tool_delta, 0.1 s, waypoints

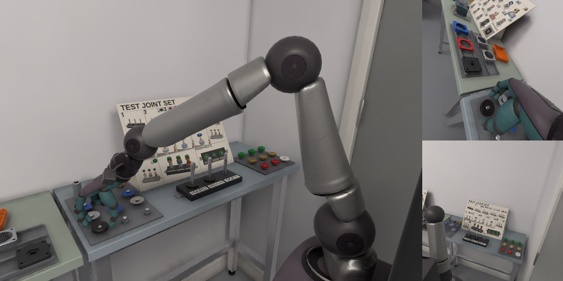R -264 406 564, 0 100 -1, -99 0 13, 50, tips 15 14 124, 24 79 125, 6 79 125, -10 41 66, -22 39 59. Base. Camera 428, 1 32 95, 100 -3 0

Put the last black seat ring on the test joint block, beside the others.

R498500510500500500501t500499500i500500500m500501500r500500500l500500500 B500500500
